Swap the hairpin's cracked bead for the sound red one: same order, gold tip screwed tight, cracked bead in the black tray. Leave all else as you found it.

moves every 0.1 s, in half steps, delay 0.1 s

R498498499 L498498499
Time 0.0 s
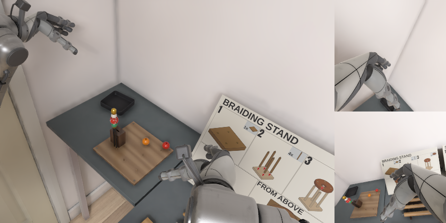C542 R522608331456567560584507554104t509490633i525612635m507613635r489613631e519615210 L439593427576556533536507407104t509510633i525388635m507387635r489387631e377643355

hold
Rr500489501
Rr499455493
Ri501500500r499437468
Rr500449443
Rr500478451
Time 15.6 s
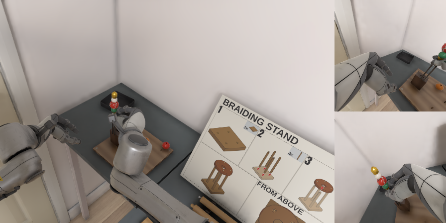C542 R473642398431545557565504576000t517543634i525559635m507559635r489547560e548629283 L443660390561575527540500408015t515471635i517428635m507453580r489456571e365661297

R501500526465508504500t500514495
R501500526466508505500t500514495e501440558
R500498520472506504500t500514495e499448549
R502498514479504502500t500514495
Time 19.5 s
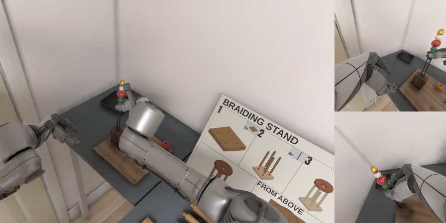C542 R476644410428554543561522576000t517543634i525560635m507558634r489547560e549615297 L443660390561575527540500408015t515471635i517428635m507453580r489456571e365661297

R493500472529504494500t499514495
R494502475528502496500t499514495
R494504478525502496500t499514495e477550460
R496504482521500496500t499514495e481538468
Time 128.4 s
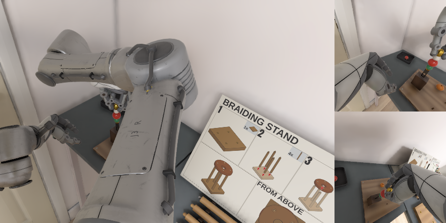C542 R474637403500600500600500509009t516538634i526563635m506564635r489547560e504561336 L443660390561574527541500409015t515471634i516427636m507453580r489457571e345648319

R501498496500442500500t500499500i500501500
R502498494500408500500t499496500i500504500m500504500
R503498492499392502500t499495499i500505499m500505499e591472475
R504498495499390502500t500497500i500503500e594472468
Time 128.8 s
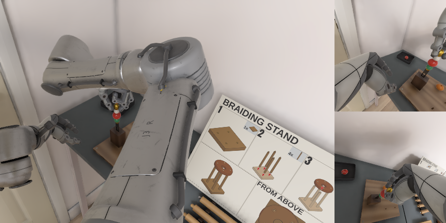C542 R474637403501600500590499544013t516536634i526565635m506566635r489547560e513558334 L443660390561574527540500409015t515471634i516427636m507453580r489457571e345648319

R502496497500388503500i500502500m500502500r500498505
R501498496500388503500t500499501e590490460
R504498495500390503500r500499506
R504498495500390503500t500499500m501500500r500499506e562484464
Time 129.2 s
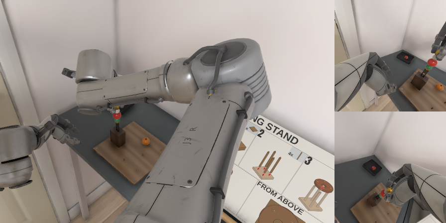C542 R474637403501600499529500596020t516533634i526569635m506570635r489545564e532553327 L443660390561574527540500409015t515471634i516427636m507453580r489457571e345648319

R504500495499388502500
R502498497499400502500r500499503
R500494500499430504500r500499502e465434506
R502492501502458504500
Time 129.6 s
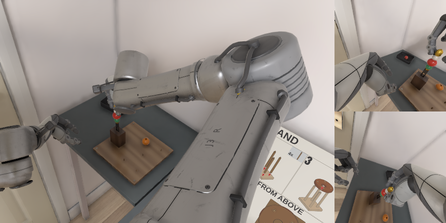C542 R474638402502600499452502588021t515532634i526569635m507570635r489544570e538545322 L443660390561574527541500409015t515471634i516427636m507453580r489457571e345648319

R502494501502468501500e452456514
R503496500502470501500
R498498496500468500500
R502500494498468499500
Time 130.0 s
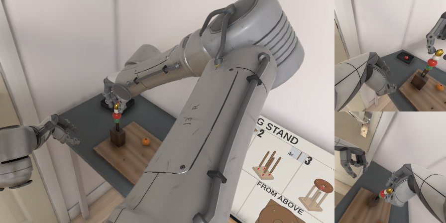C542 R474637403500600500430500571021t515532634i526569635m507570635r490543571e532537324 L443660390561574527540500409015t515471634i516427636m507453580r489457571e345648319

R505498496500456500500
R501498498500436500500
R501500498500420500500t500501500m500499500
R501498498498406499500t501504500i500497500m500496500
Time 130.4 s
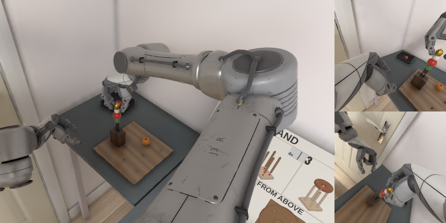C542 R475637403501600500410501543021t515532634i526569635m507570635r490543571e539556323 L443660390561574527541500409015t515471634i516427636m507453580r489457571e345648319

R500498497498400499500m500496500
R496500495499428502500t501504500i500497500m500496500
R496500495500468500500t501503500i500497500m500496500
R502498497500490497500t500503500i500497500
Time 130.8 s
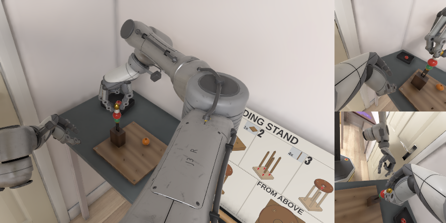C542 R474637403499600500402499482014t516536634i526566635m507566635r489543571e525570330 L443660390561574527541500409015t515471634i516427636m507453580r489457571e345648319

R504496495500500497500t500499500i500499500m500501500
R502498497500538497500t500505499m500498499r500500499e539484484
R501498498501582498500t501509497i499498499m499496498r500500497
R504498495502598501500t501510497i499497499m499495498e587446460
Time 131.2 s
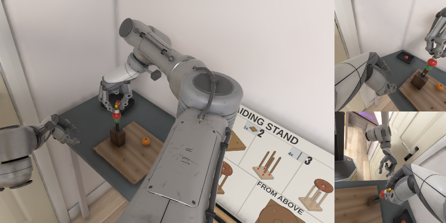C542 R474637403501600500401501488011t516537634i526564635m507565635r489543571e527569329 L443660390561574527540500409015t515471634i516427636m507453580r489457571e345648319

R502498491502592501500t500510497i499496499m500494498r500500497
R498496493502580501500t500511496i499495498m500493497r500500497
R496496495503564502500t500513496i499494498m500493497r500500497e494414495
R498498496503548502500t500513495i499495498r500500497
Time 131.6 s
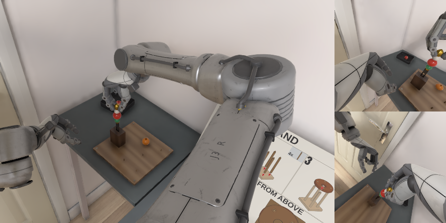C542 R475637403501600499415502552008t517539634i525563635m507563635r490543567e539554323 L443660390561574527540500409015t515471634i516427636m507453580r489457571e345648319

R500498497502544501500t500514495i499494498m500492497r500501497e466432505
R499498494500542500500t500514495r500501497
R497498490500544500500t500513496r500501497
R499500492500568500500t500513495
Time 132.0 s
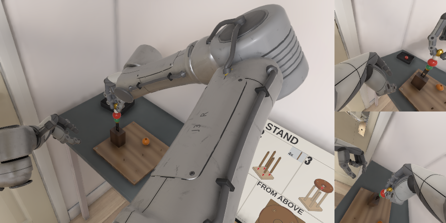C542 R474637403501600499437501578007t517540633i525563634m507563635r489544563e535540323 L443660390561574527540500409015t515471634i516427636m507453580r489457571e345648319

R501498496502594501500t500513495r500501498e523572500
R500498497502606501500t500513495r499502499
R495498496503610500500t500513495
R495498496501612498500t500513495e427522541
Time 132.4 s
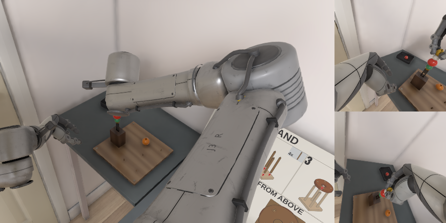C542 R475637403500600499494501600007t517540633i525563634m507563635r489546560e539552323 L443660390561574527541500409015t515471634i516427636m507453580r489457571e345648319

R497498498500612497500t500513495
R497498498500612497500t500513495e402516541
R498498496498612499500t500514495
R498498496498614499500t500514496e390530533
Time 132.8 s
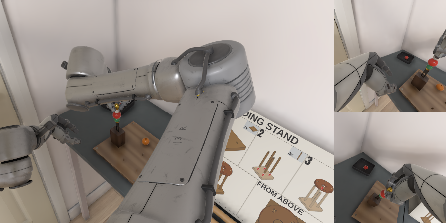C542 R474637403499600500569500572007t517539633i525563634m507563635r489546560e523556331 L443660390561574527541500409015t515471634i516427636m507453580r489457571e345648319

R499500494497608498500t500514496i499496499
R498500493497570498500t500514495
R499500492498528499500t500514495m499491496
Rt499513495i499495498
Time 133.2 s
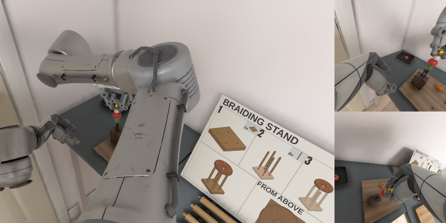C542 R474637403500600500600500510007t517539634i525563635m507564635r489546560e505562336 L443660390561574527541500409015t515471634i516427636m507453580r489457571e345648319

Rt499513496
Rt499513496
R499498494498502499500t499509497i499497499m499494497
R499498494497504500500t500502499i500499500m500499499
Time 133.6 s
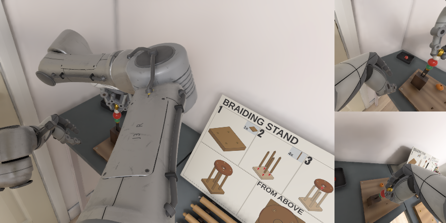C542 R474637403500600501600500507007t517540634i526562634m507563635r489546560e504562336 L443660390561574527541500409015t515471634i516427636m507453580r489457571e345648319

Rt500499500i500501500m500501500
hold
R501500496500484500500t500499500i500501500
R501498496500442500500i500502500m500500499
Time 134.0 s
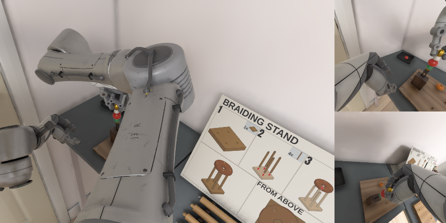C542 R474637403500600500600500506010t517538634i526563634m507566636r489546560e504562336 L443660390561574527541500409015t515471634i516427636m507453580r489457571e345648319

R502498494500408500500t499496500i500504500m500503500e578470483
R505498494499392502500i500505500m500504500
R504496495499390502500i500503500m500504500r500499502e597472467
R502496497500390503500t500498500m500502500r500498505
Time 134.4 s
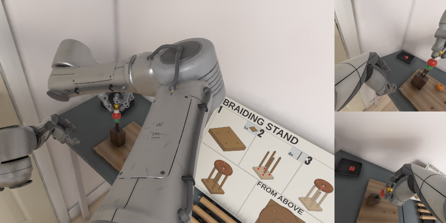C542 R474637403501600499580500559017t516535634i526568635m507568635r489546560e518557333 L443660390561574527540500409015t515471634i516427636m507453580r489457571e345648319

R501498496500388503500t500498500i500500501r501497507e590486460
R502498494500388503500i500501501r501498507
R504496495500390503500r500499505e561486465
R504500495499390504500r500500503
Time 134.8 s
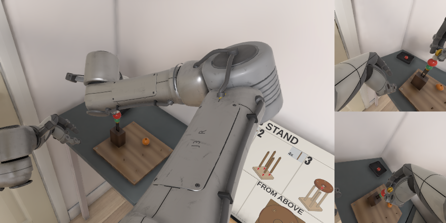C542 R474637402501600499511501599021t516533634i526569635m507570635r489543568e536553325 L443660390561574527540500409015t515471634i516427636m507453580r489457571e345648319

R504498498499398504500e495440494
R502494501500424503500
R500492503502450501500e450436513
R502494501502462501500t500499501e470476510
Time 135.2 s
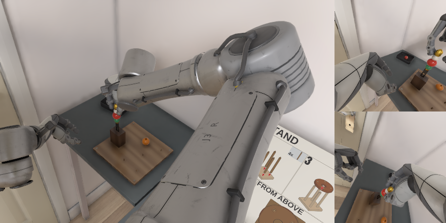C542 R474637402501600499444502583021t516532634i526570636m507570635r489543571e537542322 L443660390561574527541500409015t515471634i516427636m507453580r489457571e345648319

R503494500502464501500
R499498494500462500500
R501500496500452500500e544618495
R501498498500434500500e528650499
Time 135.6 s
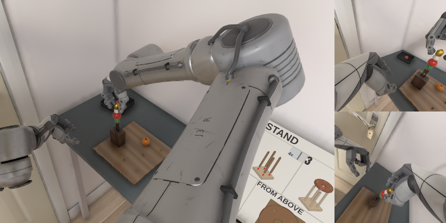C542 R474637403501600500423501564022t515531635i526570636m507570635r489543571e536545323 L443660390561574527540500409015t515471634i516427636m507453580r489457571e345648319

R507500498500418500500t500503500i500498500m500499500
R504500498498404499500t501506500i500495500m500495500
R498498499498398499500t501506500i500494500
R495498496499428502500t501505500i500495500m500495500
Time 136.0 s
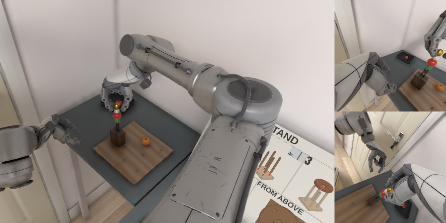C542 R475637403501600500401501511017t516534635i526567636m507568635r489543571e535569326 L443660390561574527541500409015t515471634i516427636m507453580r489457571e345648319

R496498495497468500500t500503499i499498499m500499499
R502498494500490497500t501509497i499496498m499496498r500500499
R504498495500500497500t501515495i499494498m499494498r500500497
R502498497501534498500t501516494i499493498m500493497e535492486
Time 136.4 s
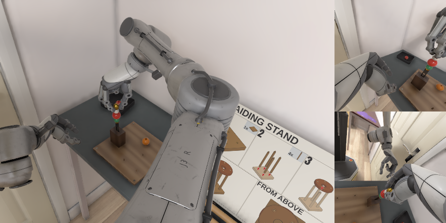C542 R474637403500600500403500477009t516538634i525563635m507565635r489543571e523572330 L443660390561574527540500409015t515471634i516427636m507453580r489457571e345648319

R500498497501576498500t501516495m500493497r500500497
R502498494501596498500t501515495i498493498m500493497r500500497e591460458
R502498494502596501500t501515495r500500497 Le502506507
R499498494503584502500t501515495i499495498m499492497r500501497e537424480
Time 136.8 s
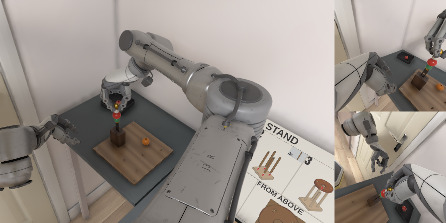C542 R475637403502600499402502522006t517540634i525561635m507565635r489543566e537567325 L443660390561574527540500409015t515471634i516427636m507453580r489457571e345647318

R500498497502568501500t501513496i499497499r500501497
R501498498502560501500t500512496r500501497e488418499
R501498498502558501500t500507498i500501500m500492497r500501497
R501498496502560501500t499508498m500493498
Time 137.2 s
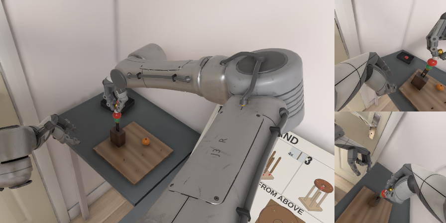C542 R474637403501600499427501569005t517541634i525558634m506566635r489544563e540550322 L443660390561574527541500409015t515471634i516427636m507453580r489457571e345648319

R501498496502566501500t499508497r500501499
R505498496502572501500t499509497m500490496r500502499e510550500
R502500497501584498500t499508497m500491496
R498500499501596498500t499506498i500501501e464532525
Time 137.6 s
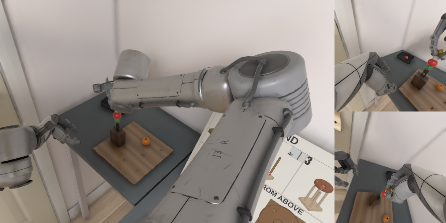C542 R474637402500600499467501594006t517541634i525559634m507567636r489546560e543554321 L443660390561574527540500409015t515471634i516427636m507453580r489457571e345648319

R500498500501602498500t499507498
R501498498501604498500t499509497i500500501m498489495e428516539
R502500497500604500500t499509497
R501498496498604499500t499508498m499491497e411520539
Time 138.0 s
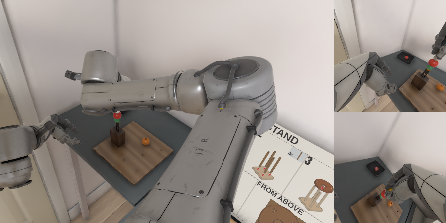C542 R474637403500600500538501592006t517540634i525559635m508567636r489547560e533559327 L443660390561574527540500409015t515471634i516427636m507453580r489457571e345647319

R501500496500604497500t499507498i500502500m500492497
R501500496500596497500t498505498e406522529
R503498492500560497500t498503499i501505501m499493497r500499501 Le502496501
R503498490498522499500t498502499i501506502r500499502
